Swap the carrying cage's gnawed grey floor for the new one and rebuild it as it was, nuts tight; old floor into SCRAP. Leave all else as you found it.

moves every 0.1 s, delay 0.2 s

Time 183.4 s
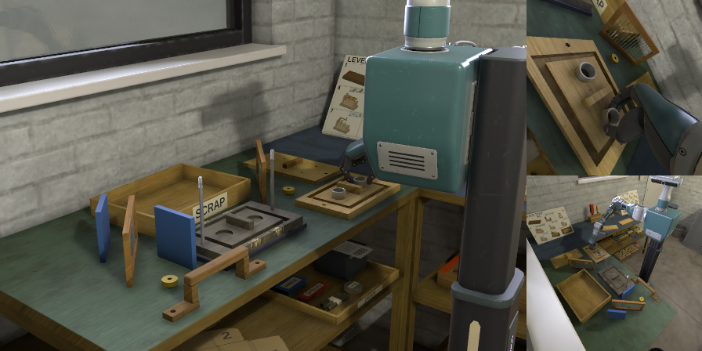C520 R562654667505598517403501525030t515524624i524569625m507569625r490543556l478542551e649573621

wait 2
Rt501512498i499495499m499494499
Rt500504500i500499500m500498500
R499499498t500499500i500501500m500501500
R500498498t500499500i500501500
R500497499t500499500i500502500m500502500
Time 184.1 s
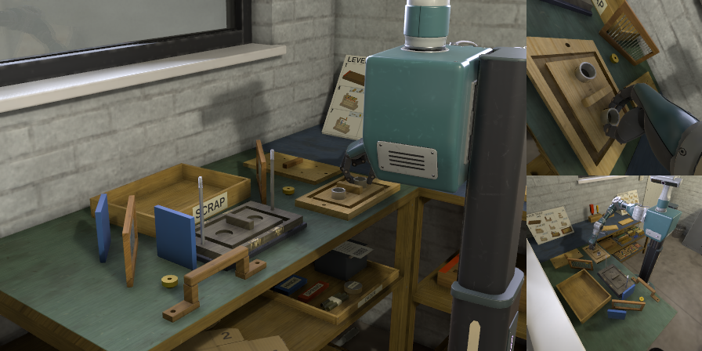C520 R562654667505598517403501525032t515523624i524569625m506570625r490543556l478542551e649572621

R500494499t500498500i500503500m500502500
R499488499t500494500i500507500m500507500r500499502l500499501
R499480499t500494500i500507500m500507500r500498504l500499504
R499471498r500497505l500499503
R499462498r500499506l501499505e508501490
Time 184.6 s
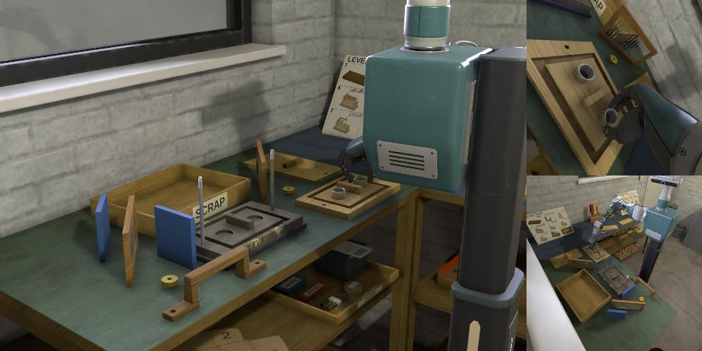C520 R562651667505598517403501525042t515518624i524575625m506575625r490542557l478541552e651572619

R499453499i500501500l500500503e509502489
R499447499r500501503l500500503e507503491
R497445497r500500502e504502495
R493447494500499500500r500500502e499501501
R484452485500496500500l501500501e495499507
